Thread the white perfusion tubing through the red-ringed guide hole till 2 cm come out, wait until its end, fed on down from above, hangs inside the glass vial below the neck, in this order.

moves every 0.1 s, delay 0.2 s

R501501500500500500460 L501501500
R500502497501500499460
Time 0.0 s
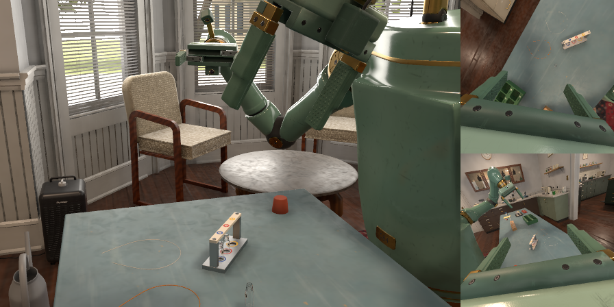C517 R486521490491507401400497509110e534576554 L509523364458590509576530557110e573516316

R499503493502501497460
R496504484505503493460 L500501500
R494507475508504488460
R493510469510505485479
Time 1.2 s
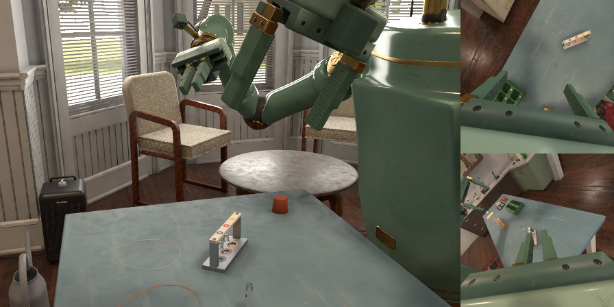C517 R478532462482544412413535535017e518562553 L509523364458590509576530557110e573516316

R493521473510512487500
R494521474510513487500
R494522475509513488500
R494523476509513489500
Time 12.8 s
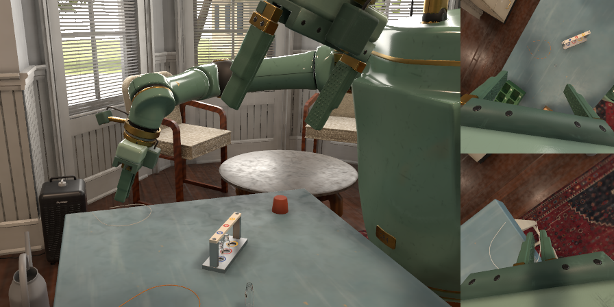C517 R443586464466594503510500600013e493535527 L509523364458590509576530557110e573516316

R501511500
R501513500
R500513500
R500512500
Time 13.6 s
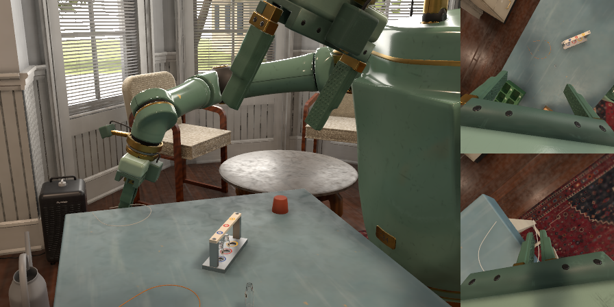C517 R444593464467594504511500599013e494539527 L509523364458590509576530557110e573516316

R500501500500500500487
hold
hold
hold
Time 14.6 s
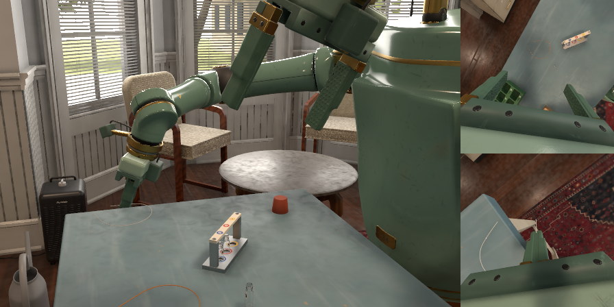C517 R444593464467594504511500599000e494539527 L509523364458590509576530557110e573516316

R510460491499502491500
R514460487498503486500
R518463483497504483500
R522467479497504482500
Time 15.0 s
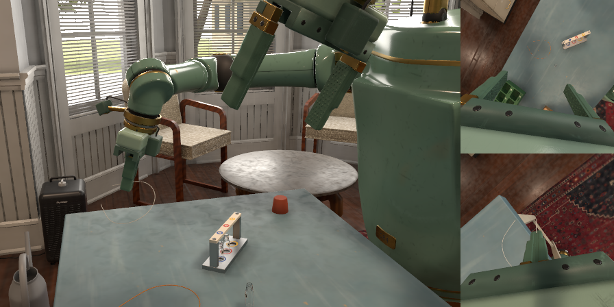C517 R447579461475597503513500599000e493532525 L509523364458590509576530557110e573516316

R498502500499500501500
hold
hold
hold
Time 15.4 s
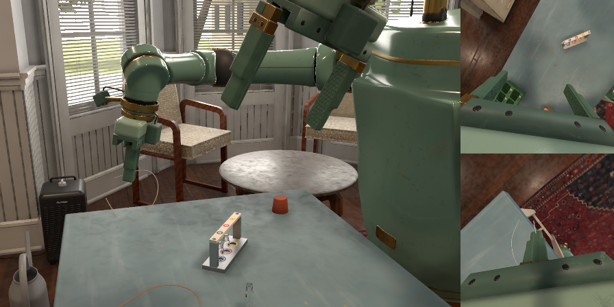C517 R448575460479598502515501599000e492529523 L509523364458590509576530557110e573516316

hold
hold
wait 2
R503496498500501497500
R506490494500501494500
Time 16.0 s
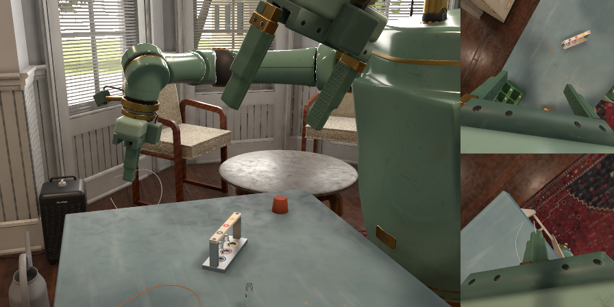C517 R448575460479598502514501599000e492529523 L509523364458590509576530557110e573516316

R514481487499502489500
R521475481498503484500
R527474475497504482500
R530478471496504482500
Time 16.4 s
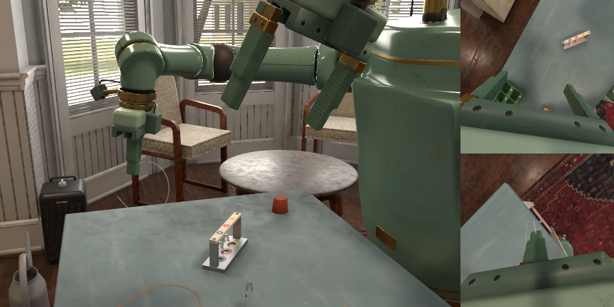C517 R452569456491600502517500599000e491526520 L509523364458590509576530557110e573516316

R532483470496504482500
R533486469496504482500
R534490468496504481500
R535493467495504481500
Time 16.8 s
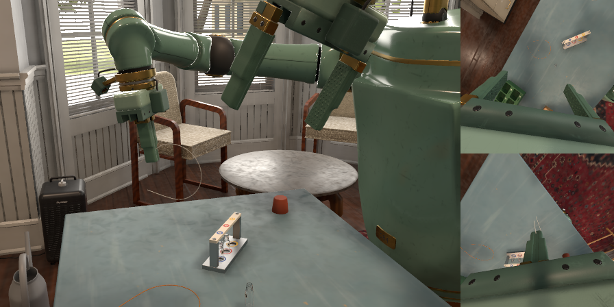C517 R465560444517598496522500597000e490521510 L509523364458590509576530557110e573516316

R534496468495504482500
R533499469494504482500
R532502470494505482500
R530504471494505482500
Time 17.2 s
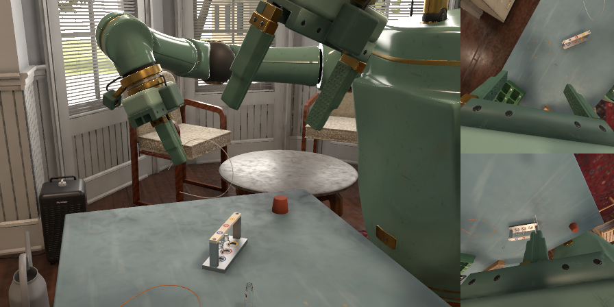C517 R479557430542590488528499596000e490524500 L509523364458590509576530557110e573516316

R527506473494504483500
R525508476493504483500e506531487
R522510480493504483500
R517512484493504483500
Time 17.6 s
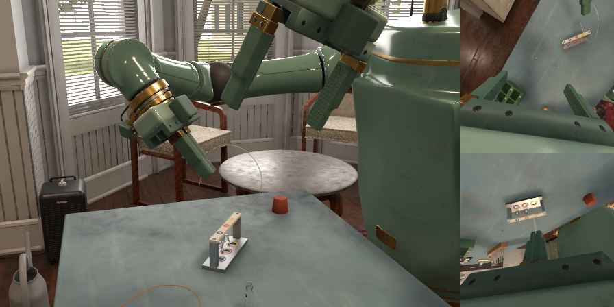C517 R491559418563575478534499594000e491534493 L509523364458590509576530557110e573516316

R512513488494504485500
R508512493495503488500
R505510496496502493500
R503507498497501496500
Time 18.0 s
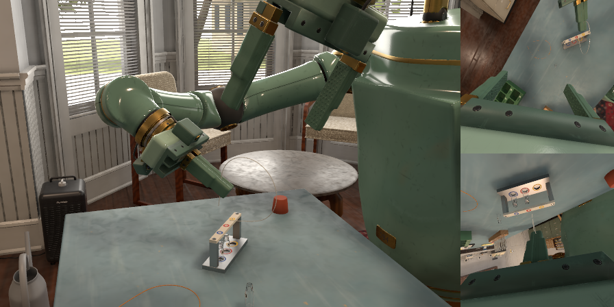C517 R498563412577556468539499592000e494547489 L509523364458590509576530557110e573516316

R502504499
hold
hold
hold
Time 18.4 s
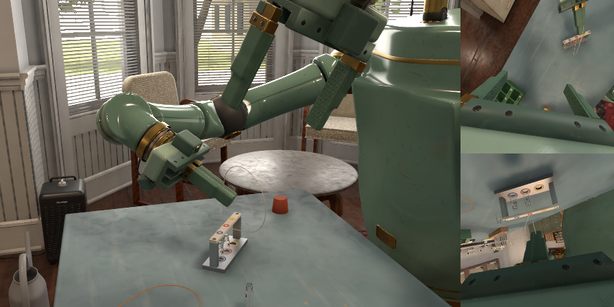C517 R499566411579550465540500592000e495551489 L509523364458590509576530557110e573516316

hold
hold
hold
hold
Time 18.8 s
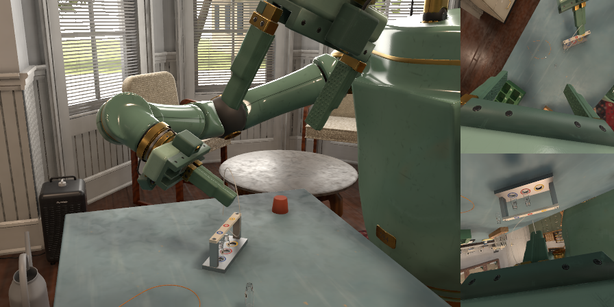C517 R499566411579550465540500592000e495551489 L509523364458590509576530557110e573516316

hold
hold
hold
hold
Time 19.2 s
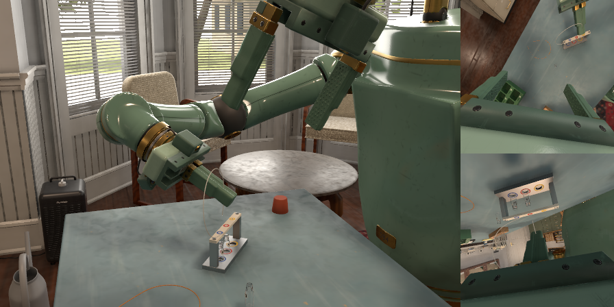C517 R499566411579550465540500592000e495551489 L509523364458590509576530557110e573516316

hold
hold
hold
hold
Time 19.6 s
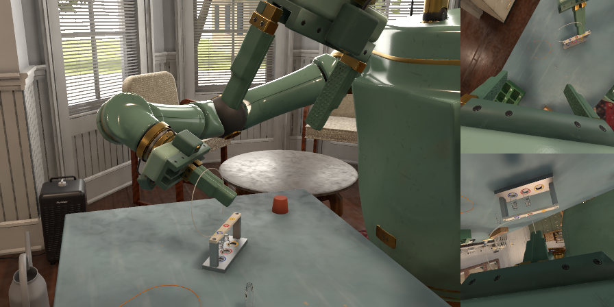C517 R499566411579550465540500592000e495551489 L509523364458590509576530557110e573516316

hold
hold
hold
hold
hold
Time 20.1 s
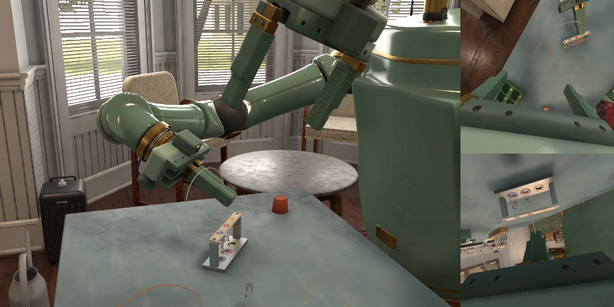C517 R499566411579550465540500592000e495551489 L509523364458590509576530557110e573516316

hold
hold
hold
hold
